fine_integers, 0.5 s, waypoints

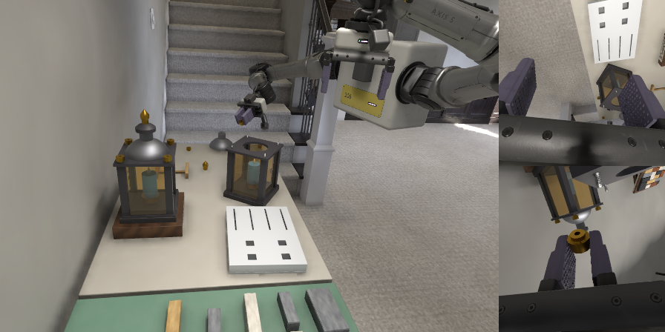R 473 -169 250, 77 51 -38, -50 86 13, 20. L 498 382 483, 0 0 -100, 77 -64 0, 94. Base. Camera 950 861 603, -41 -80 -43, -90 42 7
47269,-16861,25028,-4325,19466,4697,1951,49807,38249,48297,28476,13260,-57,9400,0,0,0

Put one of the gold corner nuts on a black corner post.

45411,-14225,24828,-4563,15244,4554,1162,49786,38271,48256,28539,13217,-33,9400,18,50,1
